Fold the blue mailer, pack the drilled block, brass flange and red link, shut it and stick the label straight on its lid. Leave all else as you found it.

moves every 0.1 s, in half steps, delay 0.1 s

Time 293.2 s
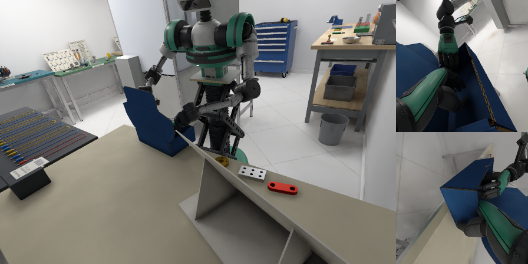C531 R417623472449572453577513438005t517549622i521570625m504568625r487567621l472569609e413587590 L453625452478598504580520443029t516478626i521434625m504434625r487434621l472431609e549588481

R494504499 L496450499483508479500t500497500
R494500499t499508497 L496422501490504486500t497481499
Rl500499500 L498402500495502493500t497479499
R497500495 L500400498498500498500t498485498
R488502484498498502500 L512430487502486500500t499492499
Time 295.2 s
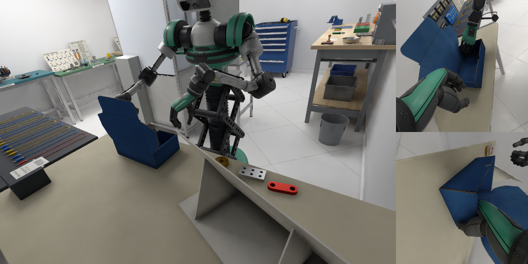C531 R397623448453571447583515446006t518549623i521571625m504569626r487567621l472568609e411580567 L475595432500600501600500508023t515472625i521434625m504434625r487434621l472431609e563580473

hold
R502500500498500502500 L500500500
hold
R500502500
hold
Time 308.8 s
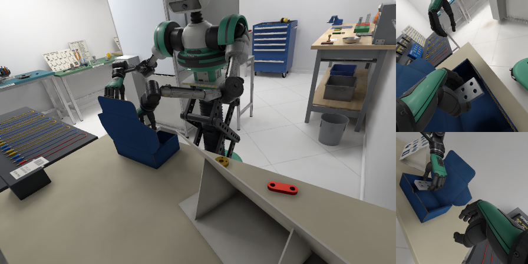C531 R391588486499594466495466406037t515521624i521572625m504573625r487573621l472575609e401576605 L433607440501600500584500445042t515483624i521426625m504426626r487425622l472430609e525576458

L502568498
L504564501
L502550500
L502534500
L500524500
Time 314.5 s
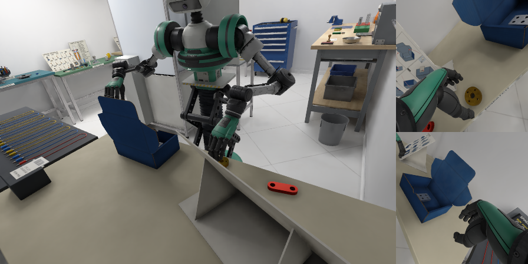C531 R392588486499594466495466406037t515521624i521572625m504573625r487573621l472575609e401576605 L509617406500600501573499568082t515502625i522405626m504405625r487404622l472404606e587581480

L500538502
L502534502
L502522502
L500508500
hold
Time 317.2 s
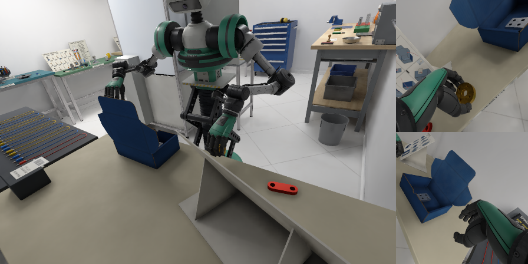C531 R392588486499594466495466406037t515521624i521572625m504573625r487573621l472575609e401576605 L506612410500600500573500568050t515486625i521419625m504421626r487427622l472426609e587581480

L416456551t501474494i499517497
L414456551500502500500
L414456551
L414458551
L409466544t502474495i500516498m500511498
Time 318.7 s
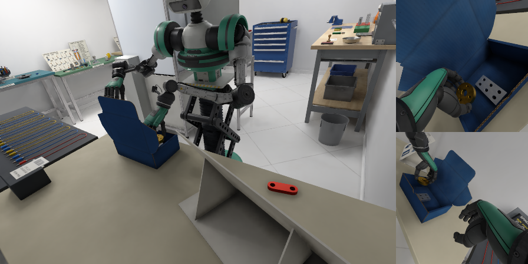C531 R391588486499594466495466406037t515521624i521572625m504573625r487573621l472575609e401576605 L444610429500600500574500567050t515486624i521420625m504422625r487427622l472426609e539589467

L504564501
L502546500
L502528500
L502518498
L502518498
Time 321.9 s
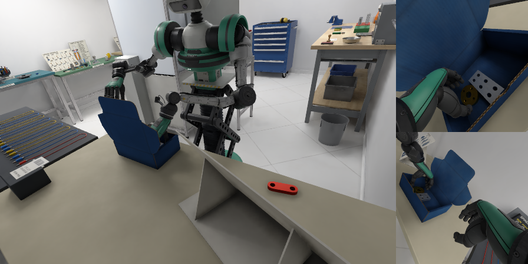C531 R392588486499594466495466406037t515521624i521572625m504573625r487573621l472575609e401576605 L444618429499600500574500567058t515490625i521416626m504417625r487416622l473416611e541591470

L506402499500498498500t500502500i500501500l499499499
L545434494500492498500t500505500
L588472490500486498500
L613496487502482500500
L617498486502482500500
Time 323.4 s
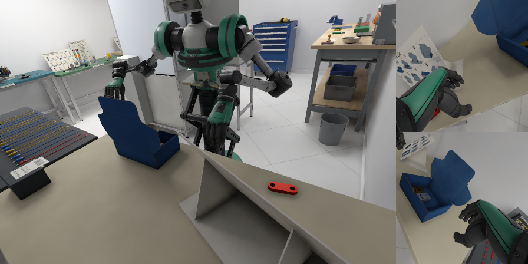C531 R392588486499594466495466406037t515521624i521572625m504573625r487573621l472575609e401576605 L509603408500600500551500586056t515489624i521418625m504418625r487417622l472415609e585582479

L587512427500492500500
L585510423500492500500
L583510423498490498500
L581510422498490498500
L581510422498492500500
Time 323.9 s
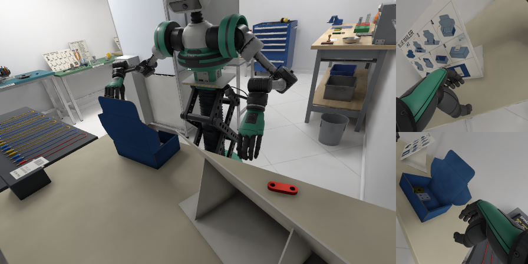C531 R392588486499594466495466406037t515521624i521572625m504573625r487573621l472575609e401576605 L532606389500600501544499590056t515489624i521418625m504418625r487417622l472415609e589578479

L581510422500492500500
L583510423500492500500
L577508428498492500500
L549506454
hold
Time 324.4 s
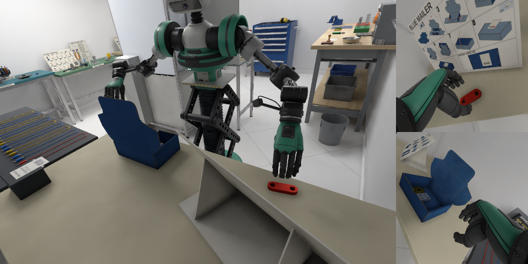C531 R392588486499594466495466406037t515521624i521572625m504573625r487573621l472575609e401576605 L553609369499600501538499593056t515489624i521418625m504418625r487417622l472415609e587573470

L500500498498498498500
L498498502
hold
L500506500
L498540500
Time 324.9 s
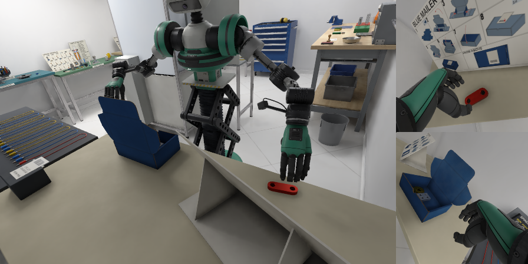C531 R392588486499594466495466406037t515521624i521572625m504573625r487573621l472575609e401576605 L555609367500600500536500593056t515489624i521418625m504418625r487417622l472415609e586572470

L498572502
L497570504
L500550502
L500538502
L500534502
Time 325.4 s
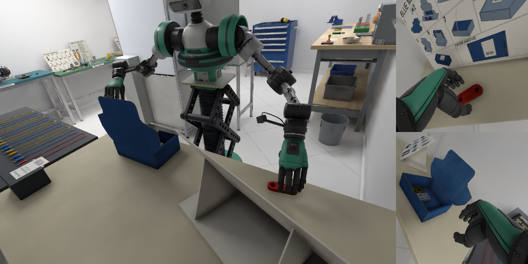C531 R392588486499594466495466406037t515521624i521572625m504573625r487573621l472575609e401576605 L555623367500600500536500593056t515489624i521418625m504418625r487417622l472415609e584576471

L500522500
hold
hold
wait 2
Lt500497500i500503500m500503500r500503500l500505500
Lt500491500i500508500m500508500r500508500l500510500
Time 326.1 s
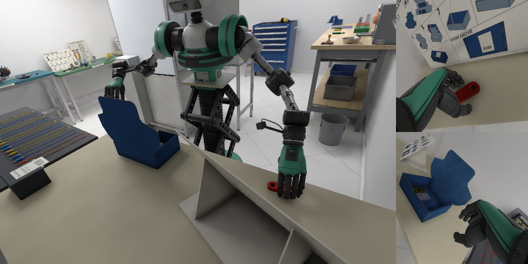C531 R392588486499594466495466406037t515521624i521572625m504573625r487573621l472575609e401576605 L555627367500600500536500593056t515489624i521418625m504418625r487417622l472415609e582578471

Lt500488500i500512500m500512500r500512500l500514500
Lt500489500i500512500m500512500r500512499l500514500
Lt500490500i500512500m500512500r500513499l500506500
Lt500491500i500505500m500505500r500506500l500505500
Lt500497499m500501499r500505500
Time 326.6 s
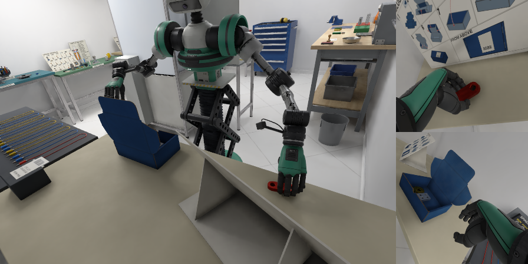C531 R392588486499594466495466406037t515521624i521572625m504573625r487573621l472575609e401576605 L555627367500600500536500593029t515476625i521432626m504432626r487432621l472432609e582578471

Lt501485496i499507498m501502498r500502500
Lt502475492i499513496m501506497r500504499
Lt502472490i499514495m500507497
Lt502472490i500517494m500509497r501505499l500502500
Lm500509498l500503500
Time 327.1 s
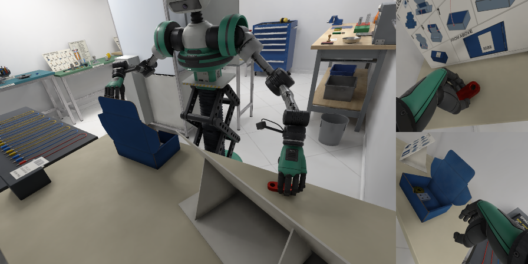C531 R392588486499594466495466406037t515521624i521572625m504573625r487573621l472575609e401576605 L555627367500600500536500593026t516474624i521433626m504433625r487434622l472435609e582578471

Lt500473491
hold
hold
L500476500
L497450504
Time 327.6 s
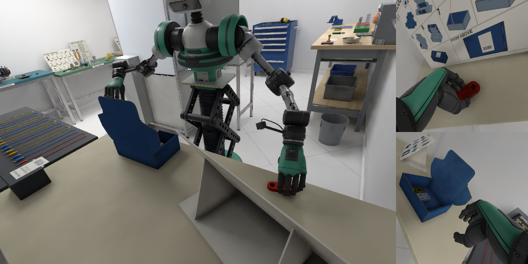C531 R392588486499594466495466406037t515521624i521572625m504573625r487573621l472575609e401576605 L555627367500600500536500593026t517474624i522433625m504434625r488435622l472438609e582578471

L490426515500502500500
L476420531500504500500
L451438552500510500500
L430466567502514500500
L419482576502518500500
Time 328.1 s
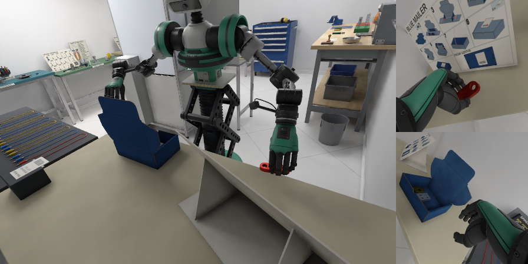C531 R392588486499594466495466406037t515521624i521572625m504573625r487573621l472575609e401576605 L547611375500600499541500591026t517474624i522433625m504434626r488435622l472438609e588575474

L417482575502518500500
L419482576502518502500t499472490i499517495r500505498
L419482576502518502500
L417482577502518500500
L415482575500520500500
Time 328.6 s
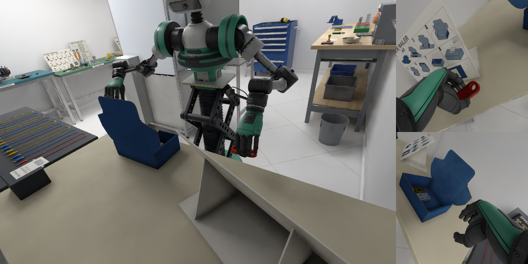C531 R392588486499594466495466406037t515521624i521572625m504573625r487573621l472575609e401576605 L526606395500600500554500584026t516474624i521433626m504434626r487435622l472438609e590578480

L414482569500520500500
L410482564502522502500t498473491
L407480560502524502500
L405480558502524500500
L404480555500524500500
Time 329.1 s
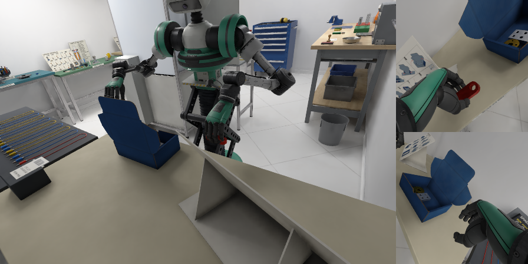C531 R392588486499594466495466406037t515521624i521572625m504573625r487573621l472575609e401576605 L503602412500600500570500572026t516475624i521433625m504434626r487435622l472438609e586580478

L404480555500524502500
L406480556502524502500
L406482556502524500500
L402488551500522500500
L397494546500522502500
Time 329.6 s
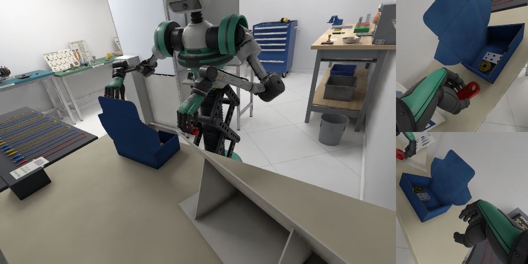C531 R392588486499594466495466406037t515521624i521572625m504573625r487573621l472575609e401576605 L478597427501600500584499555026t515475624i521434625m504434626r487435622l472438609e572583469

L395498542500520502500
L396500540500518502500
L398502540500518502500
L398502540500518502500
L396500540500518502500
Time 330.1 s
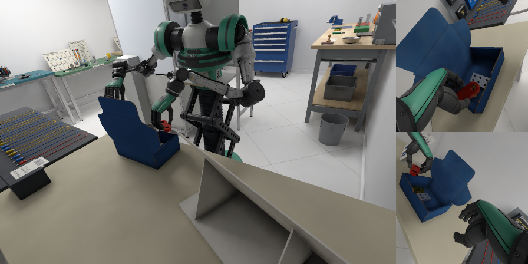C531 R392588486499594466495466406037t515521624i521572625m504573625r487573621l472575609e401576605 L450598438501600500592499539026t515475624i521434625m504434626r487435622l472438609e549586464

L396500540500518502500
L395502542500518502500
L400508537500518502500e421480499
L423534518500512502500e452480495
L452564497500506502500e479494503
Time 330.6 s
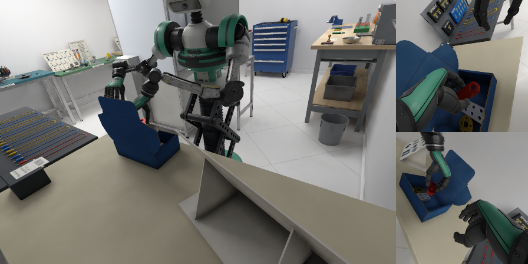C531 R391588486499594466495466406037t515521624i521572625m504573625r487573621l472575609e401576605 L423599448501600500597500524026t515475624i521434625m504434626r487435622l472438609e526583463

L479576491502502502500
L497574495
L502570498
L502564498
L502548498
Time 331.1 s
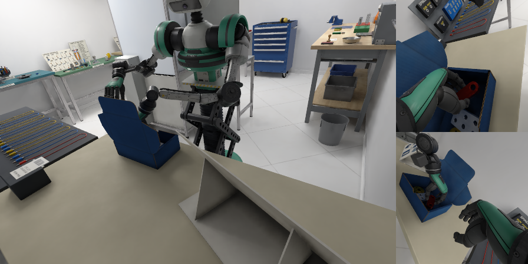C531 R392588486499594466495466406037t515521624i521572625m504573625r487573621l472575609e401576605 L419618447500600500598500522026t515475624i521434625m504434626r487435622l472438609e524584466

L502530500
L502518500
L502516500
L500516500
L500516500
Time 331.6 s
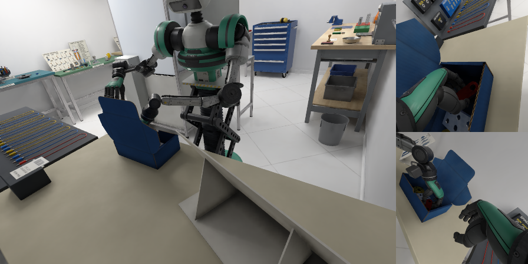C531 R392588486499594466495466406037t515521624i521572625m504573625r487573621l472575609e401576605 L419625447500600500598500522026t515475624i521434625m504434626r487435622l472438609e525586468

L500510500
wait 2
Lt499486496i500508498m500504499r501503499
Lt500501500i500501500m500501500r500501500
Li500499500m500499500r500499500l500499500
Lt500501500i500498500m500498500r500498500l500498500
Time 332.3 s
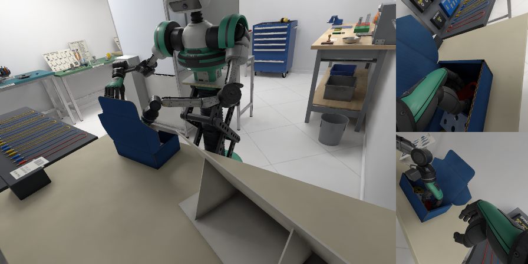C531 R392588486499594466495466406037t515521624i521572625m504573625r487573621l472575609e401576605 L419627447500600500598500522029t515477624i521433626m504434626r487435622l472438609e525587468

Lt500501500i500497500m500497500r500497500l500497500
Lt500502500i500497500m500497500r500497500l500497500
Lt500506500i500493500m500493500r500491500l500489500
Lt500504500i500495500l500488500
Lt500502500r500495500
Ll500496500
Lt500499500
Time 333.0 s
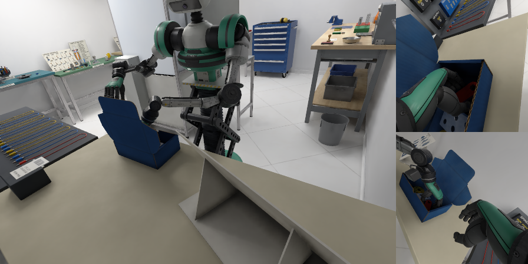C531 R392588486499594466495466406037t515521624i521572625m504573625r487573621l472575609e401576605 L419627447500600500598500522042t515482625i521425626m503425626r487424622l472424609e525587468

hold
L500500500
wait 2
R505486497490508503500t500494500i500506500m500506500r500506500l500506500 L500476500t500497500i500502500m501502500r500503500l500502500
R509472491479514505500t500488500i500512500m500512500r500512500l500510500 L500450500t500492499i500505499m501503499
R512466489473518504500t500484500i500516500m500516500r500514500l501513500 L500422500t500497500i500502500m500502500r500502500l500502500
R510466487473518504500t500482500i500517500m500517500r500517500l500513498 L502406500t500501500m500501500
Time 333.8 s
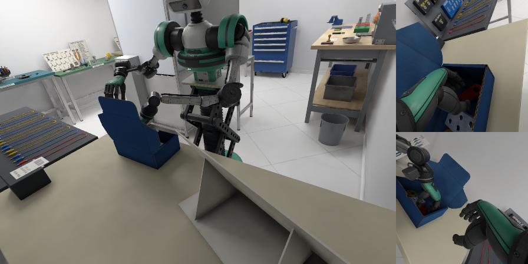C531 R392584485494590458490457410053t515513624i521581626m504582625r487582622l472584609e404578606 L419620447500600500597500522034t515477624i521429625m504427625r487427622l472424609e525586467

R510466487473516504500t500482500i500517500m500517500r500517500l500512496 L502396498
R510466487475516505500t500484499i500513499m500516500r500515500l500513494 L509400493502496500500
R510468487475516505500t500490498m500511500 L541426483505486505500
R510468487475516505500t500495499i500505499r500506500 L577454470509476509500
R509480491483510504500i500504499l499503498 L598468463511472512500
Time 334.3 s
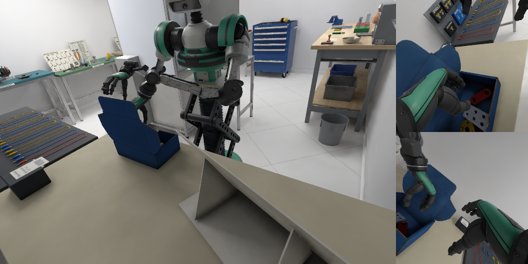C531 R394575481483578439480437425096t515489623i521602625m504606625r487604622l473603603e417589604 L425597445497600502596502529037t515479624i521428626m504427625r487427622l472425609e525581462

L600470459512470514500
L598470461513468512500
R503500496500502500500 L594472462514470512500
R523490465495508503500 L576476458518472513500
R550480428489514507500 L559480452522474515500
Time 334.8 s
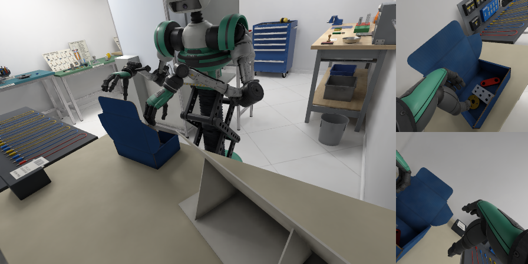C531 R395573479479574436477433430096t515488623i521603625m504606625r487607622l473601604e422593602 L449589435483598511584509554037t515479624i521428626m504428625r487427622l472425609e548585463

R563474408485518508500 L548482446524476515500
R568472404485518506500e575542379 L546482446524478515500
R565472408487518508500e549520394 L545480450524478517500e530498504
R563472410485518508500e523504406 L545480452524476517500
R554474413485518508500e504494414 L545478452524476517500
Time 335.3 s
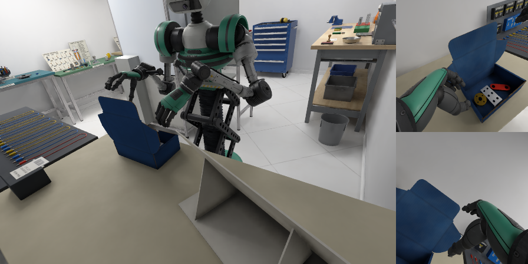C531 R411566455465564432471423442096t515488623i521603625m504606625r487607622l473601604e437604574 L461584422464590526569507572037t515479624i521428626m504428625r487427622l472425609e557586465

R540482415485516508500e483486421 L545480452524476515500
R505494418484508510500e450478441 L545480452522476515500
R470506421484502510500e423468457 L543482451522478515500
R450512424484500510500e426466464 L537482451522480515500
R449516432485500508500e442468468 L523484449520484515500
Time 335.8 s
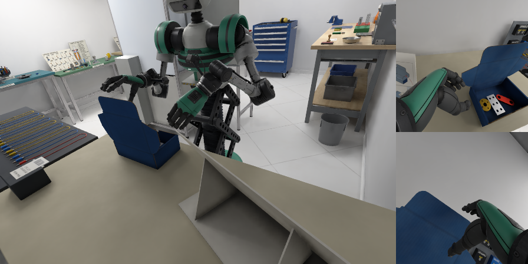C531 R413563433454551428473414456096t515488623i521603625m504606625r487607622l473601604e429599555 L472578410445577534552499585037t515479624i521428626m504428625r487427622l472425609e561586467

R467526459485500508500e471484488 L484496441513496510500
R487534490487500508500 L444508434504506503500
R504534513 L423514441500510500500
R511522524 L429514458498508500500
R516512528e518516529 L457510478
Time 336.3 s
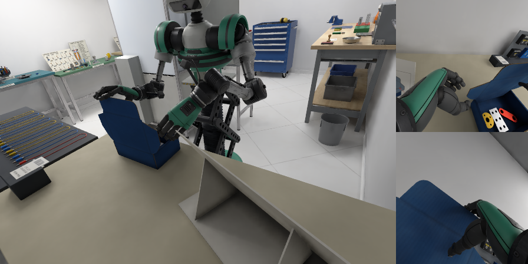C531 R409569427451540423478409466096t515488623i521606624m504606625r487607622l473601604e423596553 L463578395442570541553494585037t515479624i521428626m504428625r487427622l472425609e550581459

R518512531e518516529 L483504492
R518512531e512512530
R516516528e508510529
R515518526i501497501
R513522526
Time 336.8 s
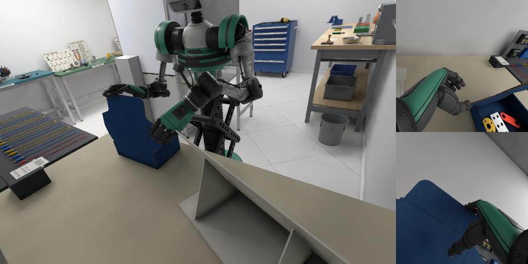C531 R414570435451540422479408466096t515488623i521609623m504606625r487607622l473601604e427599560 L459579393442571540553495585037t515479624i521428626m504428625r487427622l472425609e545579457

R513526524i501495502l500502499
R511534522i500494502
R508540517i500492503l499503498
R506544513504500499500i500490504l499503499
R506550513509500495500i500488505
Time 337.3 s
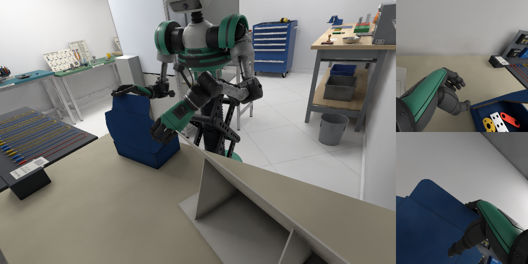C531 R418573442451539422479408468096t515488623i521613621m504606625r487607622l472604602e429601567 L459579393442571540553496585037t515479624i521428626m504428625r487427622l472425609e546579457

R508554513515500492500i500485506
R508548513522500489500i500484506
R510536517524500487500i500488504l500499501
R508532517528502484500
R506532513531502482500i500494502
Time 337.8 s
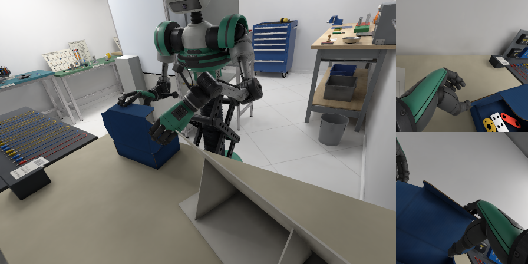C531 R421584446455553428472415455096t515488623i521603625m504606625r487607622l472605602e431602572 L459579393442571540553495585037t515479624i521428626m504428625r487427622l472425609e545579457

R503526505522500487500i500494502
R500516500
Ri500495501
R498508500
R498504502t500507501m500496500r500497500l500498501
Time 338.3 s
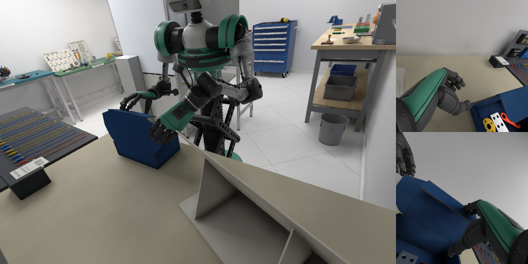C531 R422587447459563434466422447096t515488623i521604625m504607625r487607622l472604602e432602572 L459579393442571540553495585037t515479624i521428626m504428625r487427622l472425609e546579457

R494486515506500499500t500513501i500491501m500491500r500492500l500494503
R486468530509500495500t500515501i500486501m500487500r500489500l500492504e474492511
R475462535510498489500t500513500i499489500m500493500r500489500
R466470530511496481500t500513500i499502500m500504500r500489500l500495502
R461480521510496473500t500514500r500489500l500492503
